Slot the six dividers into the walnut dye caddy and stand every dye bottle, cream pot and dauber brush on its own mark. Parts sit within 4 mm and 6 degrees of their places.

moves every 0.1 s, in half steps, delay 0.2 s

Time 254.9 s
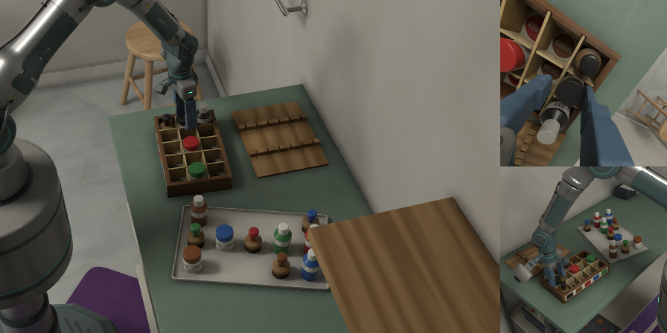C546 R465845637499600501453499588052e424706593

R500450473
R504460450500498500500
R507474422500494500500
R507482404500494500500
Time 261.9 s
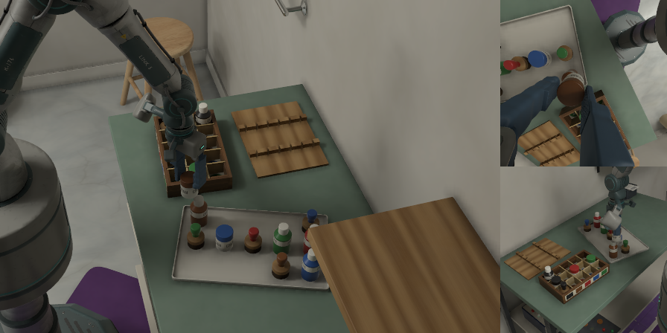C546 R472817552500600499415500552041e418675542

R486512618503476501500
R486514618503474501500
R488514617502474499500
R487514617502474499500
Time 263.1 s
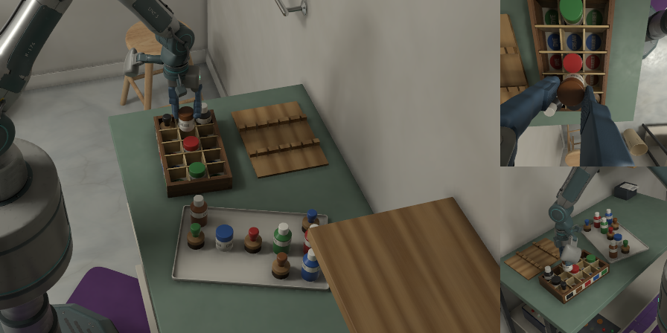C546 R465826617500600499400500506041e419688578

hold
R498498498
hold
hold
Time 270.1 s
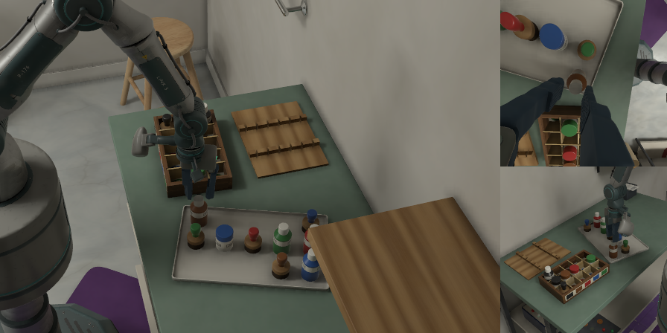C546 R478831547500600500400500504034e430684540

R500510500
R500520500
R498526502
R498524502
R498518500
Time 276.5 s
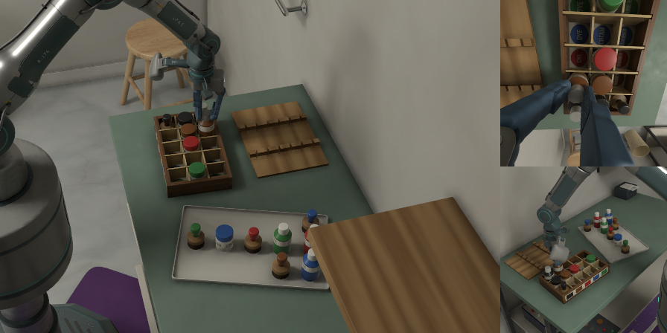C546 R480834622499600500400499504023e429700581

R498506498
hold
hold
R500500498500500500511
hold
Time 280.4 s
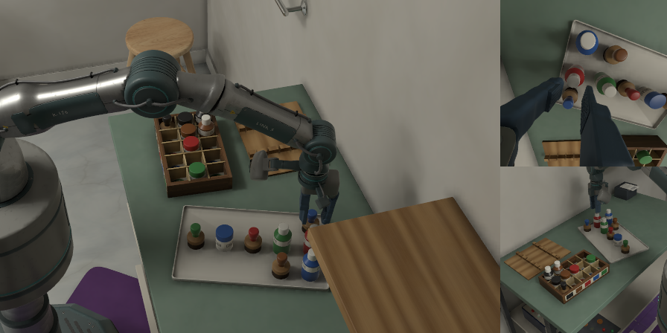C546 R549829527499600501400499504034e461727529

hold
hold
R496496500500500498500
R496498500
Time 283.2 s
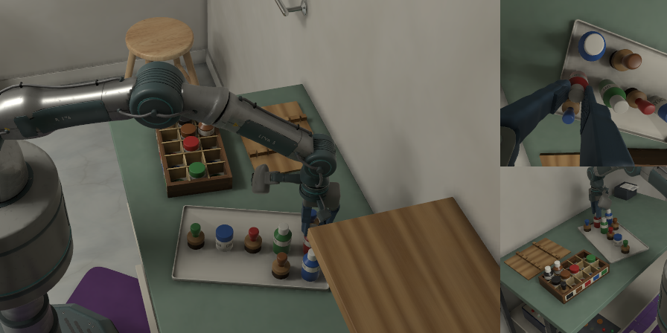C546 R550838526500600500400500504023e463734528

hold
R496478500
R494460504
R485438515
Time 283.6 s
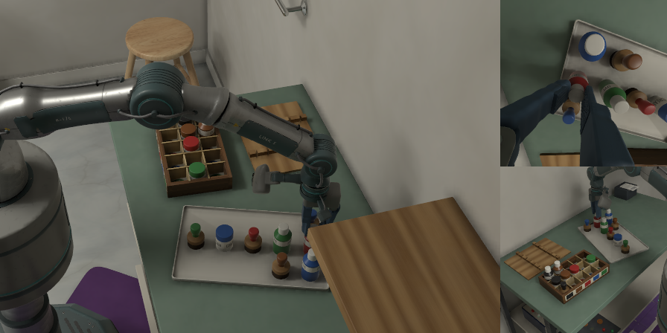C546 R550838526500600500400500504023e463734528

R473434529
R456444550
R442464568
R433482582
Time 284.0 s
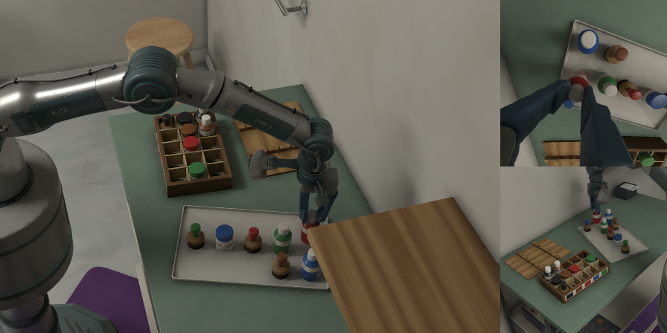C546 R547827530501600500400501504023e460725530

R429488589
R427490589
R425490589502500500500
R425490589
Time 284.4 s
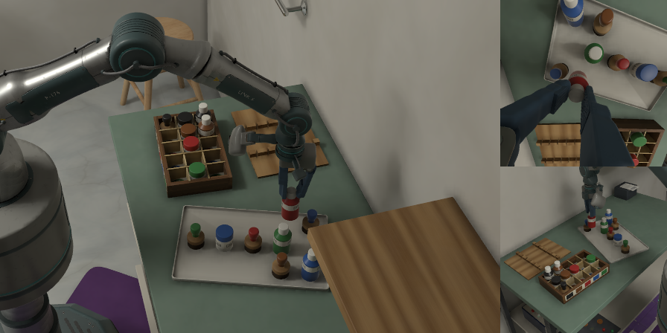C546 R534824546501600499400501504023e453711538

R427490588
R429490588
R427490588
R427492588
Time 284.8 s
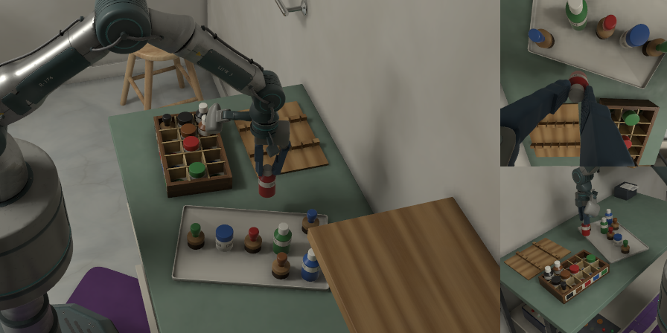C546 R520822563501600500400501504023e446701547

R427490588
R427494588
R427496588
R427496588
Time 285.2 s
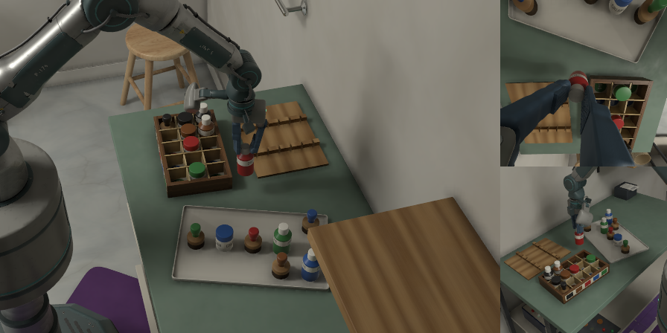C546 R506821581501600499400501504023e438695556

R429496588
R431496584
R438500576
R452506558
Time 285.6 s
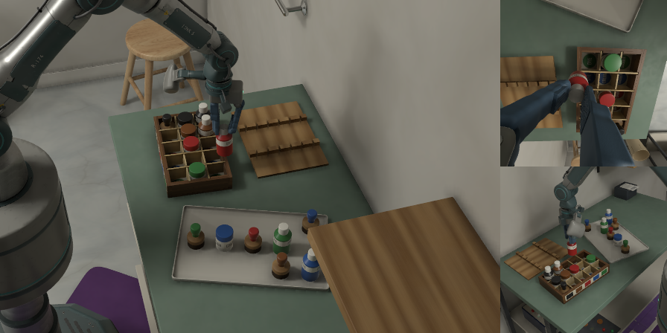C546 R492821599501600499400501504023e431691565

R465514539
R481512519
hold
hold
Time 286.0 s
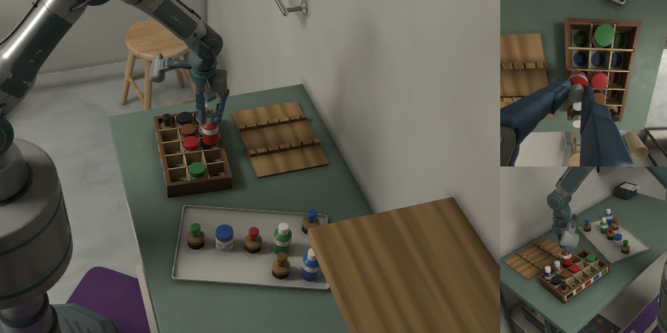C546 R483824610501600499400501504023e427691572

hold
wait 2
R502498498
hold
hold
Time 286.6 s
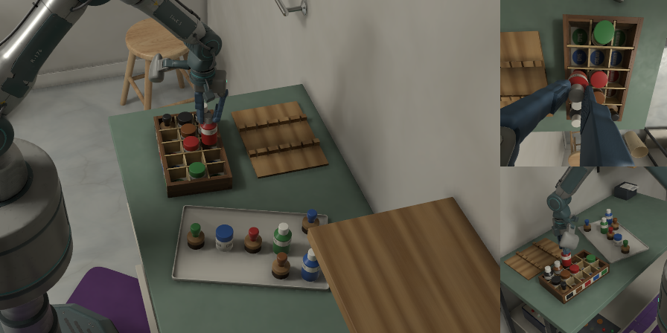C546 R483824610500600500400500504023e427691572

hold
R498502498500500504500
R500508500500500506500
R500514500500500506500
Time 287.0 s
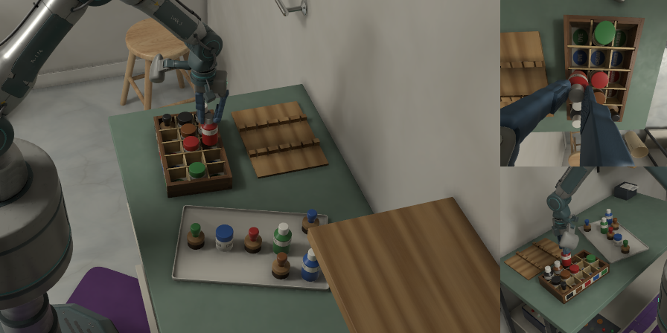C546 R483824610500600500400500504023e427692572

R498518500
R498524498
R498532498
R498538498
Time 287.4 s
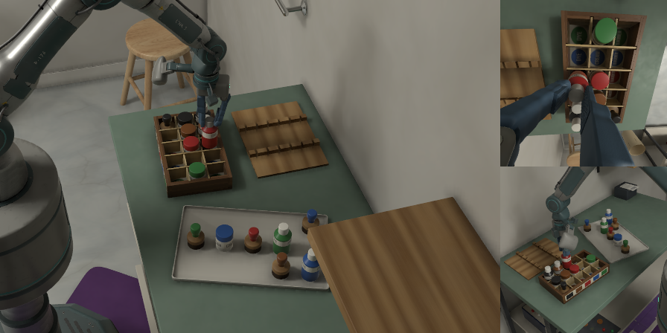C546 R483828610497600500400497504023e429694573

R498536500
R498526500
R498516498
hold
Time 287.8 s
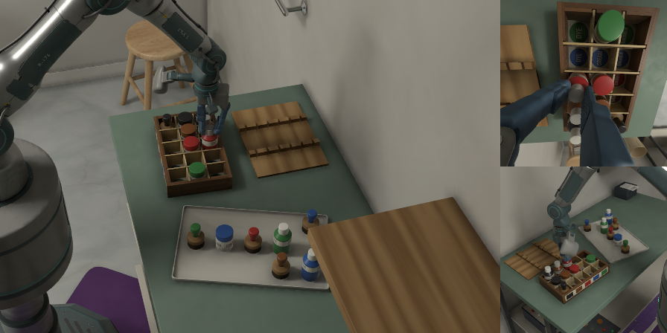C546 R483835610497600500400497504023e432699575

R498500498
hold
hold
R498498500500500500511
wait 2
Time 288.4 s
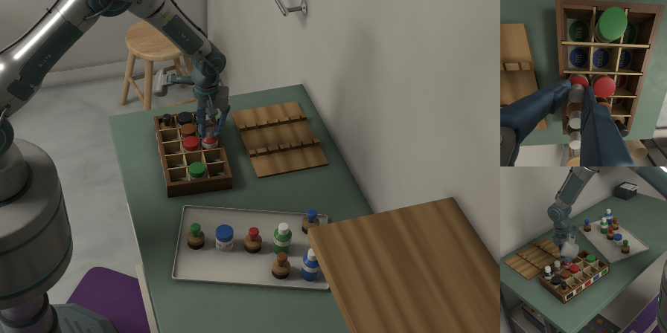C546 R483837610497600500400497504023e433700576

hold
R498498498
hold
hold
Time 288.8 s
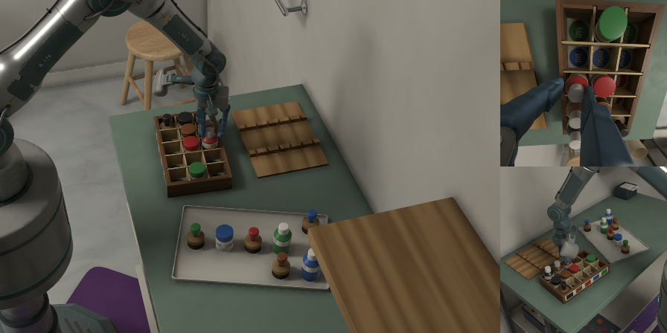C546 R483837610497600500400497504034e433700576

hold
R498492498
R496486498
R496478498
R496472500
R498468500
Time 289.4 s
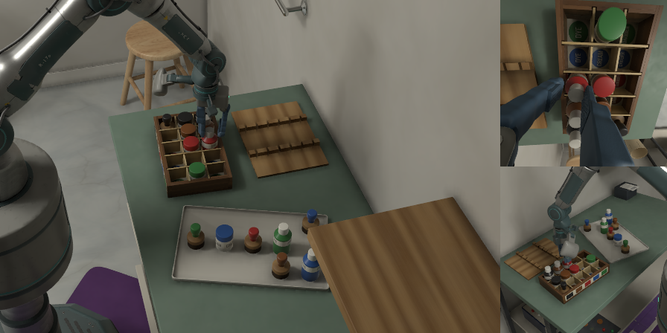C546 R483836610497600500400497504034e433699575

R498470500
R498480498
hold
hold
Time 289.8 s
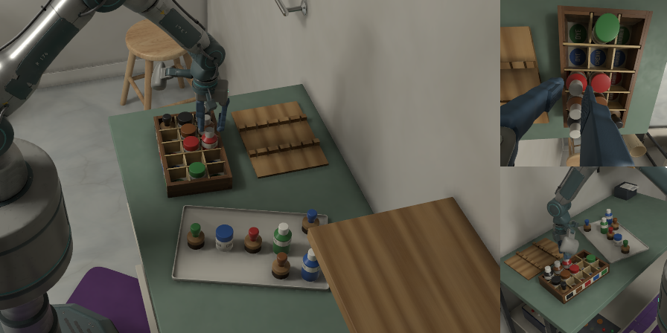C546 R483831610497600500400497504034e430696574

hold
R501486486500500500518
R502476470
R506478441
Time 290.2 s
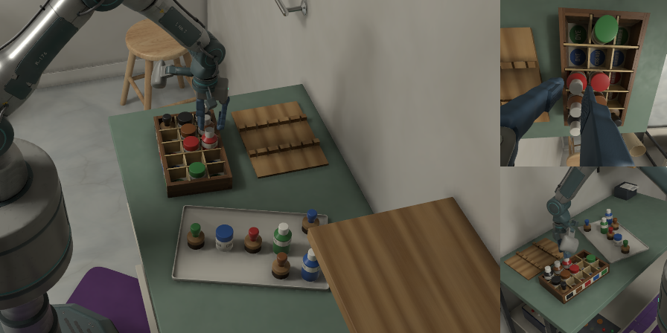C546 R483830610497600500400497504034e430696574

R507492419
R510504401
R511510391
R511512387500500498500
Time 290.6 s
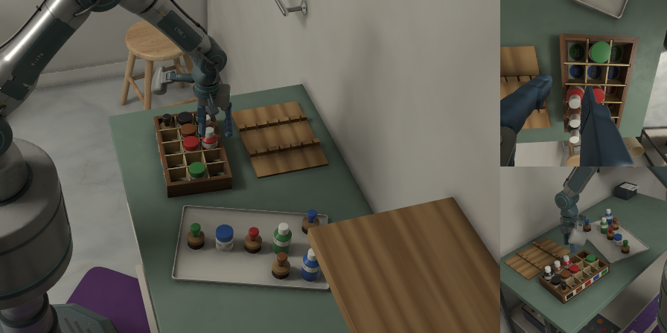C546 R484827597497600500400497504052e430692568

R511512387
R509512389
R510512389498500498500
R510514389
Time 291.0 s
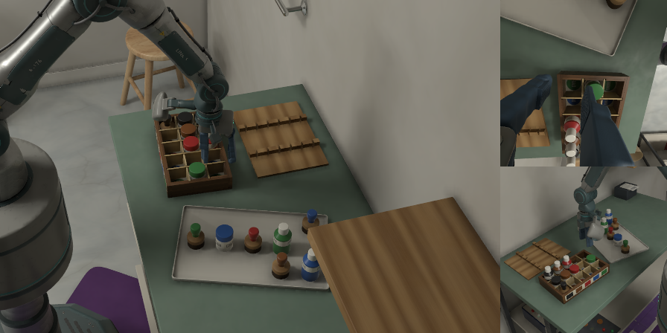C546 R487830575498600501400498504052e433690557

R512512389
R510512387500500498500
R511512389
R509512395498500498500
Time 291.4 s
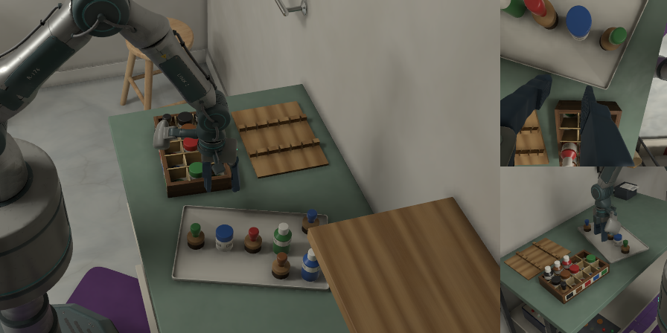C546 R490833553499600501400499504052e436690545

R508514408498500498500
R505518430
R504522452
R501516478
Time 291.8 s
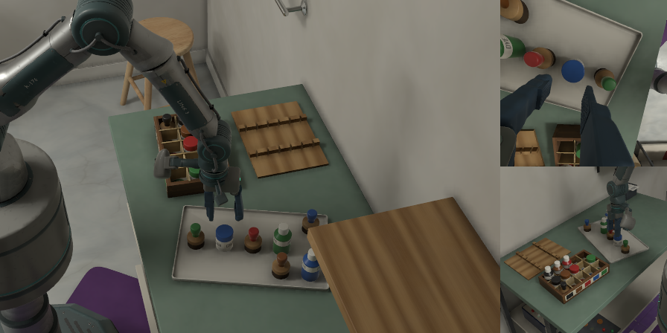C546 R492836533500600501400500503052e439692533

hold
hold
R496496500
hold
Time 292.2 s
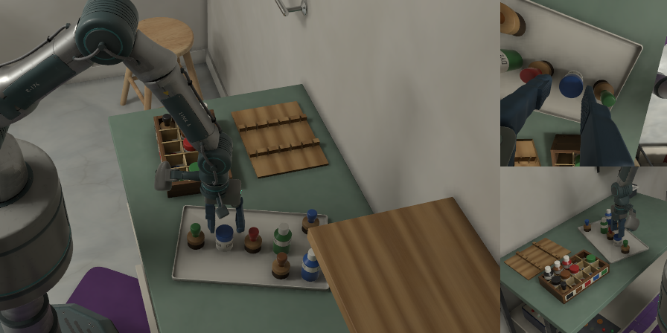C546 R493839528500600501400500504052e441694529

hold
hold
R496496502
hold
hold
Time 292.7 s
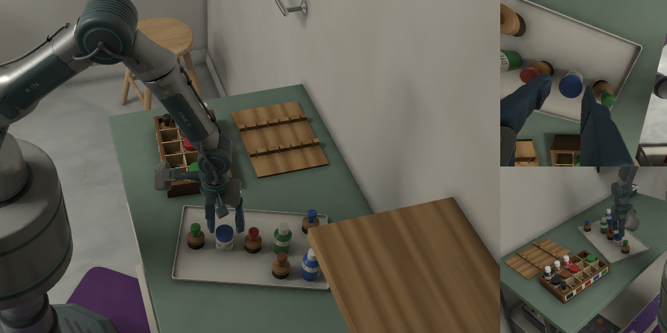C546 R493839528500600500400500504052e441694529

R498498502
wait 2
R498504500
R498512500
R498520500
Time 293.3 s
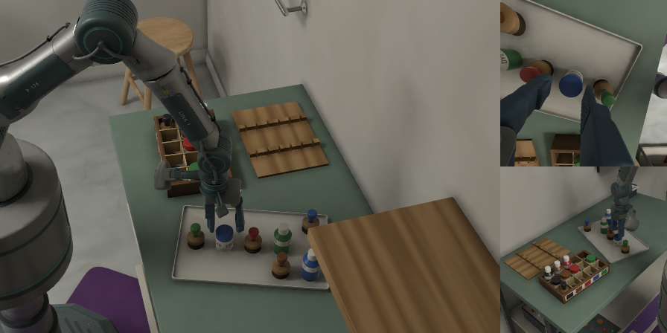C546 R493839528500600500400500504052e441694529

R498522502
R498520502
R498516500
R500510500
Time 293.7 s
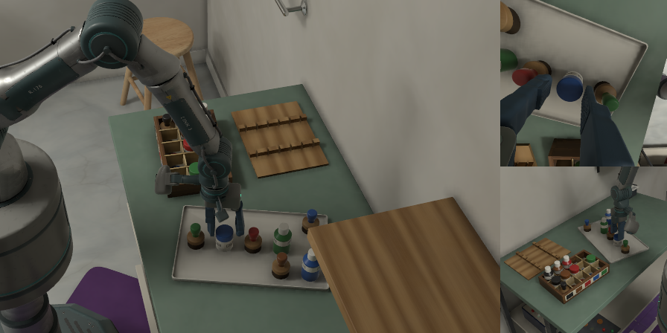C546 R493844529500600500400500504052e444697529

R502504500
hold
R498498500
hold
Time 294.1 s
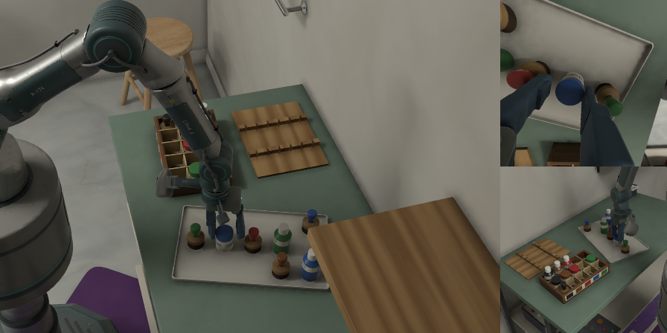C546 R493846528500600500400500504052e445699529

hold
R498496500498500500487
hold
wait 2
R498498500500500500495
